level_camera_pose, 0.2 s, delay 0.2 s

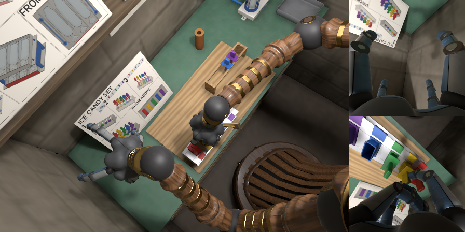R -4 1041 244, -18 98 -9, -71 -20 -68, 0, tips 0 35 114, 20 0 179, -1 -8 139, -20 1 179. L -299 788 135, -68 71 20, 41 59 -69, 195, tips 0 110 179, 110 0 179, 0 -110 179, -110 0 179. Base. Camera 1211, -11 94 31, 99 11 0
R499760311482598491429480432000t500500500i500500500m500500500r500500500 L425697284432571520541559431195t500500500i500500500m500500500r500500500 B500500500

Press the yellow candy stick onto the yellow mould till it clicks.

R499764311482598491429480432000t500499506i493500500m501493488r509499495
